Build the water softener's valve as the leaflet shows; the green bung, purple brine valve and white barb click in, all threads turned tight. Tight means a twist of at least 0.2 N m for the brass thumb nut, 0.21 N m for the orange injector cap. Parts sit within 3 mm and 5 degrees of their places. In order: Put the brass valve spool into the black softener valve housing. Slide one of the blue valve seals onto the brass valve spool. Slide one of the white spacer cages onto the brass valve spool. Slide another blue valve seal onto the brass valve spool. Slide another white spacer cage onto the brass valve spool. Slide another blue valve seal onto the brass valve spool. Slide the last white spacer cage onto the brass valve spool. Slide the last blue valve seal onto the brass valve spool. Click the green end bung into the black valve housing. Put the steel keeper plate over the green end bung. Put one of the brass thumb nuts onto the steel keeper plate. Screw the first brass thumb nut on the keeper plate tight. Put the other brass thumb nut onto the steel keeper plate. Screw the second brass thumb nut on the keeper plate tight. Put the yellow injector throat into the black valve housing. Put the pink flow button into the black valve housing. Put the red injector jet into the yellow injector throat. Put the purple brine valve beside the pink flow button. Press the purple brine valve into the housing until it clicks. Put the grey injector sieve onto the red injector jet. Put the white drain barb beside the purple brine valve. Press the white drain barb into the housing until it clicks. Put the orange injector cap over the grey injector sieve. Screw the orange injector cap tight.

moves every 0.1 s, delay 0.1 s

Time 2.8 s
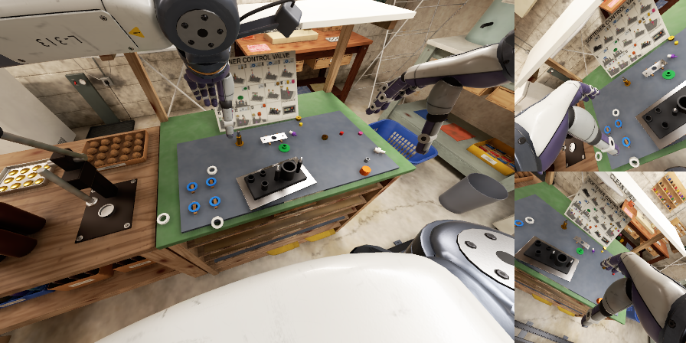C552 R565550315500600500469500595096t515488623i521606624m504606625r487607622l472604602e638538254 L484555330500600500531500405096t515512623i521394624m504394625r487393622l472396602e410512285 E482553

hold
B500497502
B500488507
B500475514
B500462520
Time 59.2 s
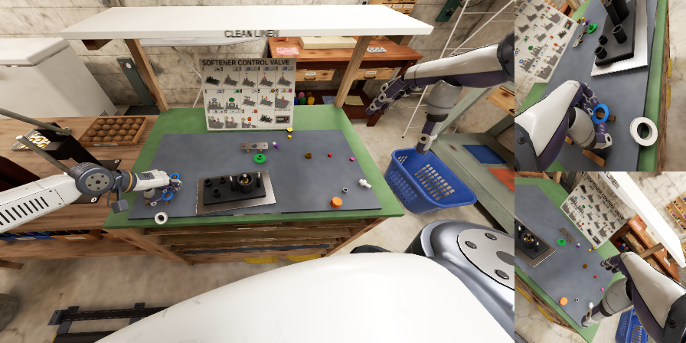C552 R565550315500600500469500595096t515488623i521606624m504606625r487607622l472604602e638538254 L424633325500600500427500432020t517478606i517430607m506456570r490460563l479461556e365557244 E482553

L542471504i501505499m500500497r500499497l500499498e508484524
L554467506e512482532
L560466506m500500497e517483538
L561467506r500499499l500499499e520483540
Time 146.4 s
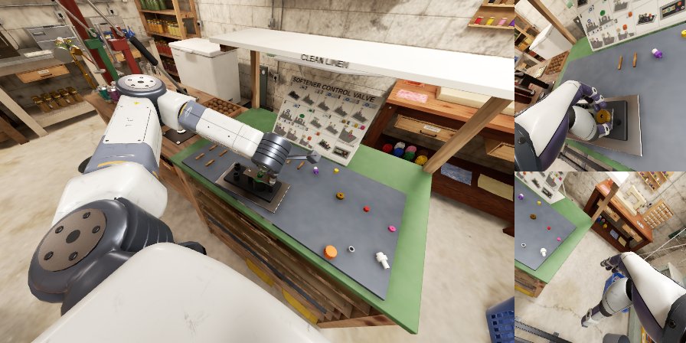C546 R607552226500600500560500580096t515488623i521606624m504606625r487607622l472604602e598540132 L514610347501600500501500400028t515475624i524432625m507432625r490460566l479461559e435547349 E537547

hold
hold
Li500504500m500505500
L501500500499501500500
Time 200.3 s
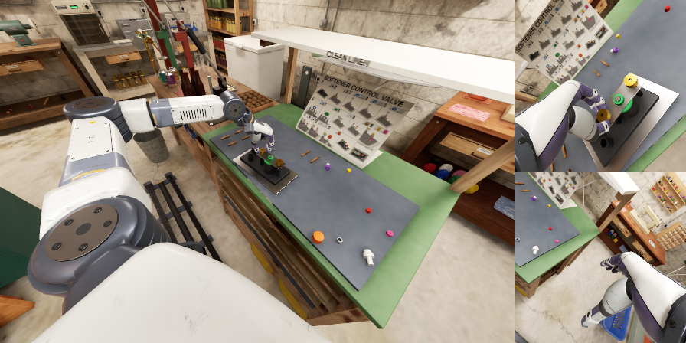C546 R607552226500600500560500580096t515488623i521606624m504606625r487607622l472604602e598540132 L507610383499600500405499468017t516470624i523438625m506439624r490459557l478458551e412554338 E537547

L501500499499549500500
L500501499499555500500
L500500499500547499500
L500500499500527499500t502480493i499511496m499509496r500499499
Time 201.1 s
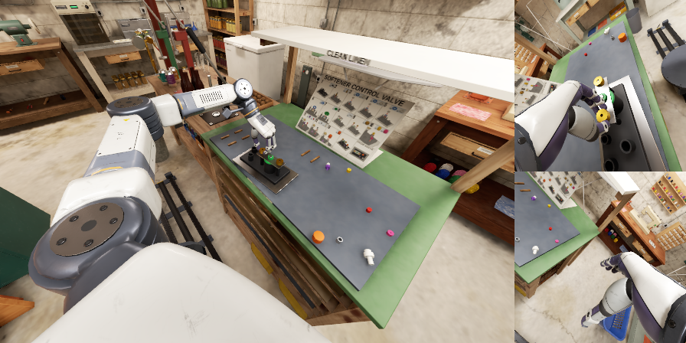C546 R607552226500600500560500580096t515488623i521606624m504606625r487607622l472604602e598540132 L507610383500600500416501554017t514470624i523438625m506438624r490457556l478458551e427557346 E537547

L501500499500495500500t501494498i500503499m500502499
L500500499500488500500t500501500i500499500m500499500
L500500500500471501500t500502500i500496500m500496500
L500500501500455501500t501502500
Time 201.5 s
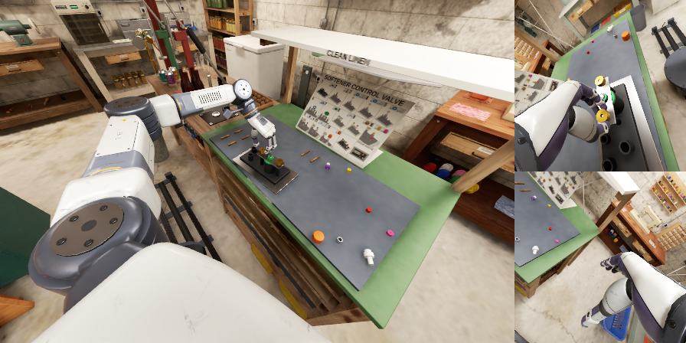C546 R607552226500600500560500580096t515488623i521606624m504606625r487607622l472604602e598540132 L507610382500600500412500548020t514472624i524438624m506438624r490457556l478458551e425557346 E537547

L500500501501449500500
L500499500501452499500
L500499500501455499500i500499500m500498500r500501502l500501501
L500500500500457500500t500500501i500498501m500498501r500502506l501502505
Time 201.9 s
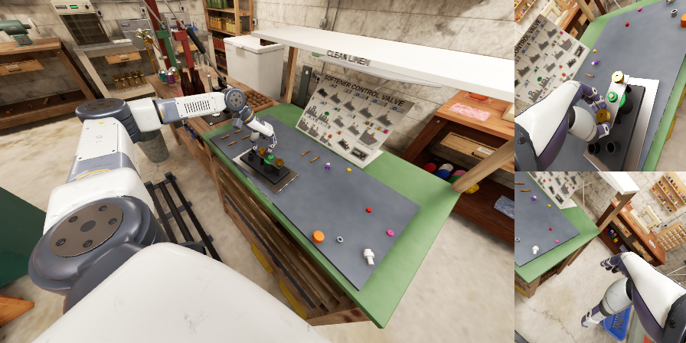C546 R607552226500600500560500580096t515488623i521606624m504606625r487607622l472604602e598540132 L507610383499600500401499488025t515474623i524434624m506435624r490457556l478458551e414555340 E537547

L500500501500458500500r500501504l500501504
L500500501500457500500m501499501r500503504l501502504
L500500501501454500500r500501505l500501504
L500500501501451500500m500499500l501501504
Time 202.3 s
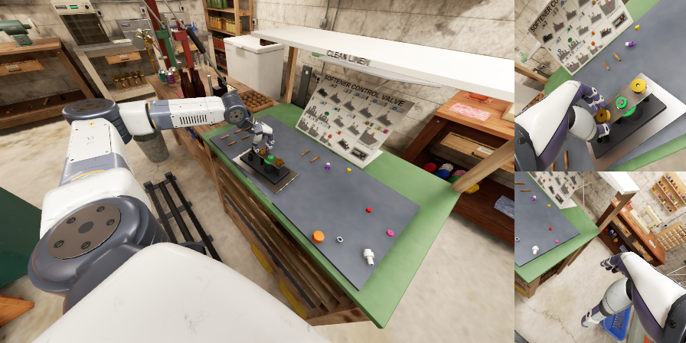C546 R607552226500600500560500580096t515488623i521606624m504606625r487607622l472604602e598540132 L507610383499600499419499441027t515474624i524432625m506433625r490459560l478460555e411555338 E537547

L500500501501446500500
L500500501500442500500r500500502l500500502e538501521
L500500500500439501500l500500501
L500500500500438501500r500500501
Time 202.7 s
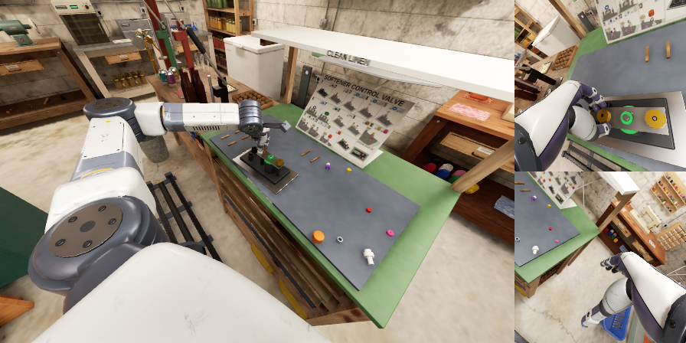C546 R607552226500600500560500580096t515488623i521606624m504606625r487607622l472604602e598540132 L507610383501600500484500401027t514474624i524432625m506432625r490460565l479461559e420556343 E537547

L500500500500439502500t501500500e554506519
Re502502501 L500500500499441501500e553498515
L500500499499457502500
L499500499500478502500
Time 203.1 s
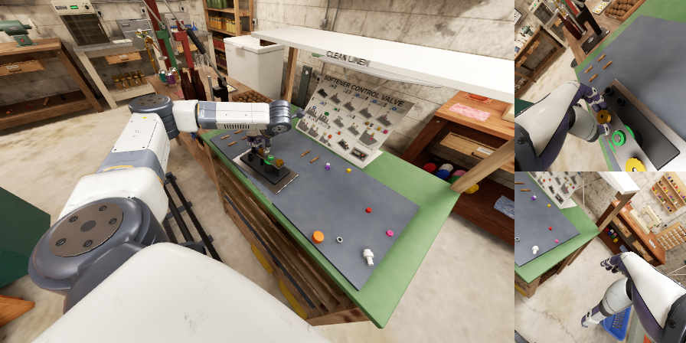C546 R607552226500600500560500580096t515488623i521606624m504606625r487607622l472604602e598540132 L506611383501600500561499421028t515475625i524432625m506432625r490460566l479461560e439557351 E537547

L499500499e505498501
Le502496501
Re500501500
Lt499499500
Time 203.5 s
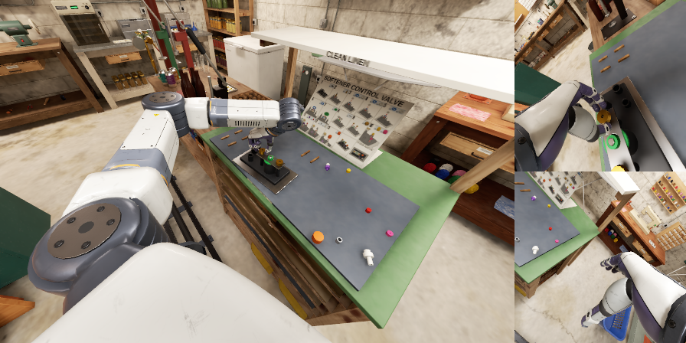C546 R607553226500600500560500580096t515488623i521606624m504606625r487607622l472604602e599541132 L506611383500600501575501434028t516475625i524432625m506432625r490460566l479461560e444556352 E537547

hold
hold
hold
Li500504500m500503500
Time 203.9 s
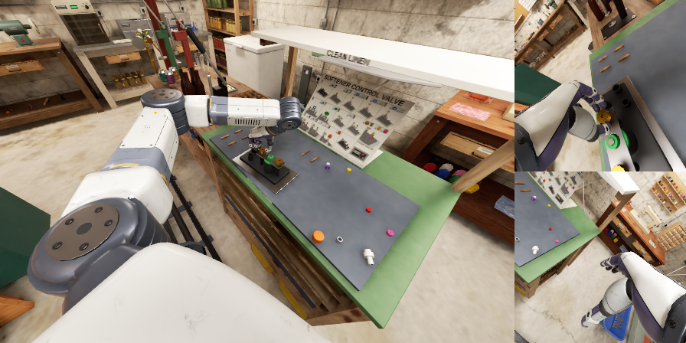C546 R607552226500600500560500580096t515488623i521606624m504606625r487607622l472604602e599540132 L506610383500600500575501434028t515475625i524432625m506432625r490460566l479461560e444555352 E537547

L500500500500501500500i500505500m500505500
Li500505500e498495500
L500500500500502500500i500504500m500505500
Lt500496499i500501500m500501500
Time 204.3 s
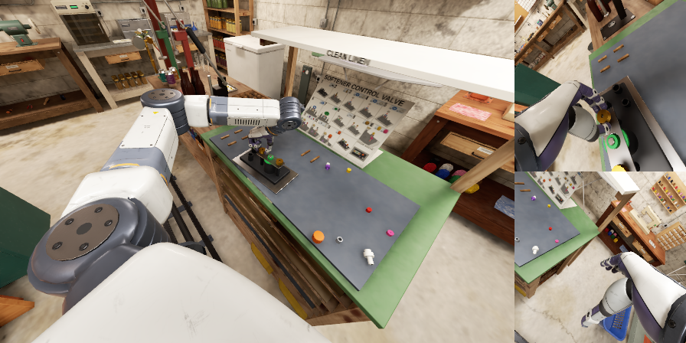C546 R607552226500600500560500580096t515488623i521606624m504606625r487607622l472604602e598540132 L506610383500600500575500434024t515475625i524437625m506436625r490460566l479461560e444554352 E537547

L500500500499506500500t501485496i499505498m500504498r500500498l500500498e495494498
L500500501499525499500t502475492i498510496m500508496r500500497l501500497
L500500501500546499500t503472490i498514495m500511495r500500497
L499500501500559499500r500500497l501499497
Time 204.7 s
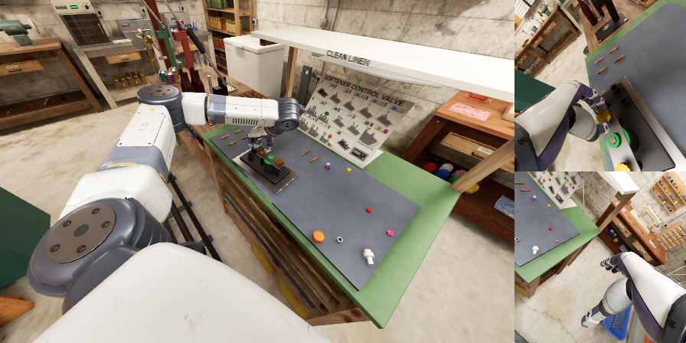C546 R607552226500600500560500580096t515488623i521606624m504606625r487607622l472604602e598540132 L506610383500600499565500424019t515472624i523438625m506438624r490460564l479461558e441552351 E537547

L500500501500562500500t502473490i498514495m500511495r500500497
L500500501500562500500r500500497l500500498
L501500501500561499500r500500497l500500498
L500500500500556499500
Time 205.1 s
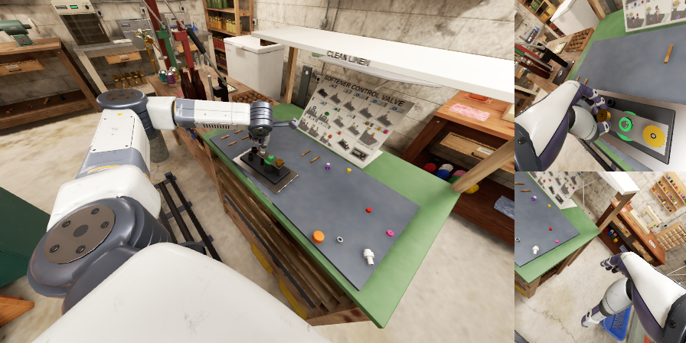C546 R607552226500600500560500580096t515488623i521606624m504606625r487607622l472604602e599540132 L507610383499600499500499400017t516471624i524439625m506439624r490460561l479460555e422553345 E537547

L500500500500551498500r500499497l500499498
L500500500500546498500
L501500500500544499500
L501500500500542499500r499499499l500499499e499499500
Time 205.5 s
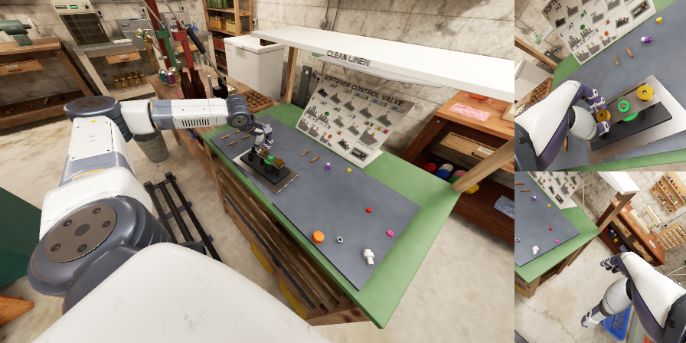C546 R607552226500600500560500580096t515488623i521606624m504606625r487607622l472604602e598540132 L507610383499600499427499431017t516471624i524438625m507439624r490459558l479460553e411554338 E537547

L500500500500542499500
L500500499500543499500
L500499499500545500500r500499499l500499499
L500500499500549500500e525512514
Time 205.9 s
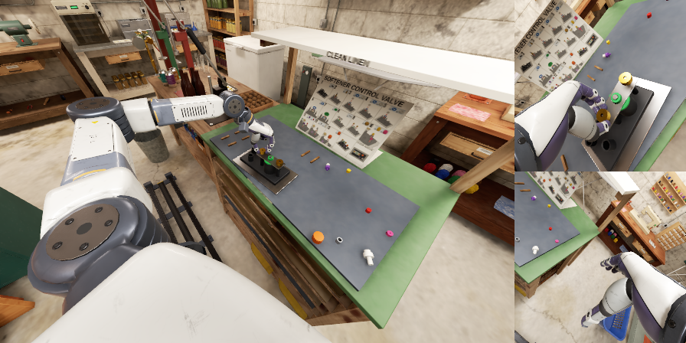C546 R607553226500600500560500580096t515488623i521606624m504606625r487607622l472604602e598540132 L507611383500600500402500482017t516471624i524438625m507439624r490459557l478459552e413554339 E537547

L500500499500555500500
L500499499500547499500
L500499499499527499500
hold
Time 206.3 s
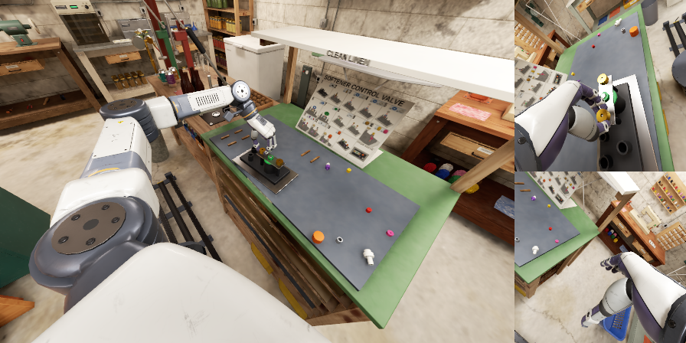C546 R607552226500600500560500580096t515488623i521606624m504606625r487607622l472604602e598540132 L507611382500600500411500547017t516471624i524439625m507439624r490458556l478458551e425558345 E537547

hold
hold
L500499499501495501500t501480494i498510497m499508497r500499500
L500499499501487501500t500493498i499504499m500503499
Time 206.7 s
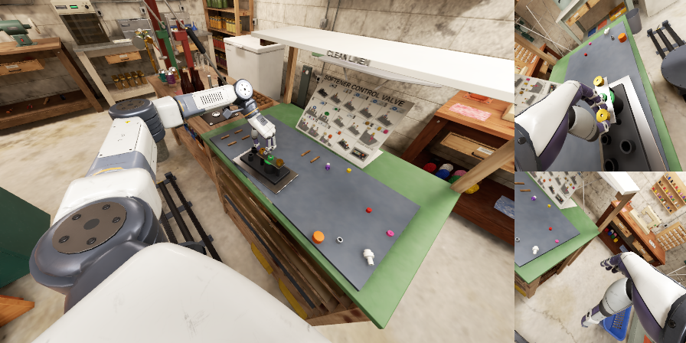C546 R607552226500600500560500580096t515488623i521606624m504606625r487607622l472604602e598540132 L507611382501600499416501554017t515471624i524439625m507438624r490458556l478458551e427559346 E537547

L500500500501470501500t500501500i500499500m500499500r500501500
L500500500500455500500t501503500i500497500m501497500r500501500
L500500501500449499500t501503500i500496500m500496500
L500500501500452499500e473491485
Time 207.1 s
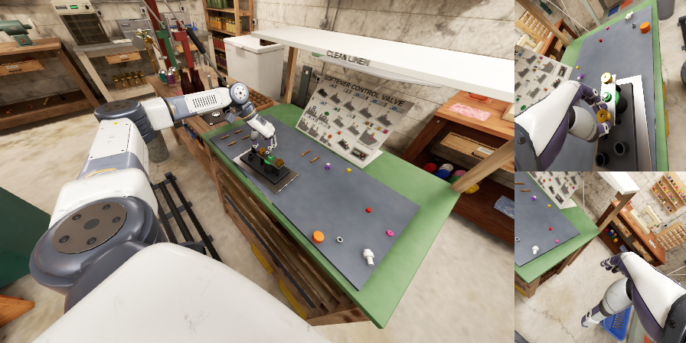C546 R607552226500600500560500580096t515488623i521606624m504606625r487607622l472604602e598540132 L507611383499600500402499521022t515474624i524437625m507436625r490458556l478458551e419558343 E537547

L500499501501455500500t500501500i500497500
L500500500501457500500i500498500m500499500r500502503l500501501
L500500500500457500500m500498500r500501506l501502505
L500501500500457500500i500499500r500501505l500502504
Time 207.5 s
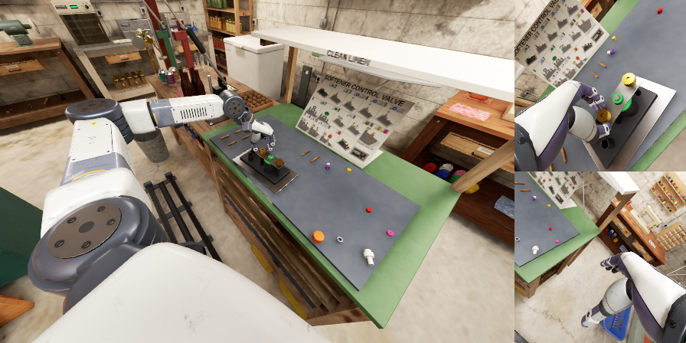C546 R607552226500600500560500580096t515488623i521606624m504606625r487607622l472604602e599540132 L507610383499600500408499460027t515475624i524433625m506434625r490459557l478458551e411555338 E537547

L500500501500454500500l501502506
L500500501501451500500r500500502
L500499501501446500500r500500502l501500504
L500500501501442500500r500500502l500500502
